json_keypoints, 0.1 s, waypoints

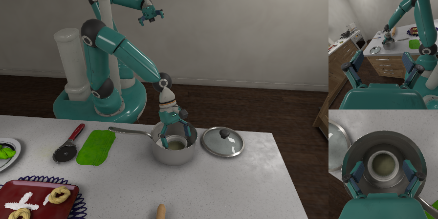R 434 -466 67, 29 -36 -89, -76 -64 1, 96. L 266 91 366, 28 -96 -10, -92 -23 -32, 96. Camera 442 -1095 677, -8 80 -59, 100 10 0
{"right": {"points": [399.4, -422.9, 173.8, 478.8, -428.5, 66.9, 390.1, -503.2, 67.9]}, "left": {"points": [233.2, 205.3, 377.7, 213.0, 77.1, 347.5, 319.6, 104.1, 384.4]}}

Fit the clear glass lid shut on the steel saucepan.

{"right": {"points": [399.3, -422.0, 219.6, 478.8, -428.3, 112.7, 390.1, -503.0, 114.2]}, "left": {"points": [233.0, 205.2, 377.7, 212.8, 77.0, 347.5, 319.4, 104.0, 384.4]}}
